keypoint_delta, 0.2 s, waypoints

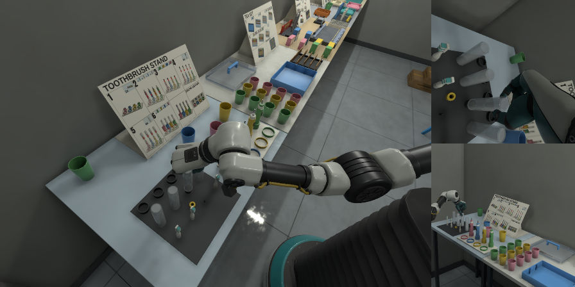R -47 513 325, -5 94 34, -99 0 -15, 14, tips 15 25 124, 15 64 125, 7 43 64, -10 41 57, -22 41 52. Base. Camera 643, 6 76 65, 100 -8 0

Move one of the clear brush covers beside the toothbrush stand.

R525422505492500497518500504t501511497i502489497m500502498r500502498l500500499 B500500500
